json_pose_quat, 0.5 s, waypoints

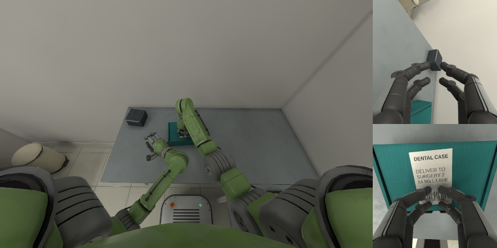R 525 9 93, 1 0 -100, 8 -100 0, 11, tips 18 -14 146, 18 14 146, -18 15 147, -18 -15 147. L 434 209 167, 62 70 -34, 42 7 91, 19, tips 19 17 147, 18 -18 147, -18 -17 146, -18 17 146. Base. Head 0 55. Camera 103 1 797, 57 0 -82, 0 -100 0
{"right": {"position": [0.525, 0.009, 0.093], "rotation": [0.001, -0.999, -0.040, -0.005], "gripper": 0.011, "thumb": [0.018, -0.014, 0.146], "index": [0.018, 0.014, 0.146], "middle": [-0.018, 0.015, 0.147], "ring": [-0.018, -0.015, 0.147]}, "left": {"position": [0.434, 0.209, 0.167], "rotation": [0.130, 0.391, 0.720, 0.559], "gripper": 0.019, "thumb": [0.019, 0.017, 0.147], "index": [0.018, -0.018, 0.147], "middle": [-0.018, -0.017, 0.146], "ring": [-0.018, 0.017, 0.146]}, "base": [0.000, 0.000, 0.000], "head": [0.001, 0.961]}

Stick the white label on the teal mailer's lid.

{"right": {"position": [0.525, 0.008, 0.109], "rotation": [0.000, -0.999, -0.040, -0.001], "gripper": 0.014, "thumb": [0.019, -0.015, 0.147], "index": [0.018, 0.014, 0.147]}, "left": {"position": [0.435, 0.209, 0.166], "index": [0.018, -0.017, 0.147], "middle": [-0.018, -0.017, 0.147]}}
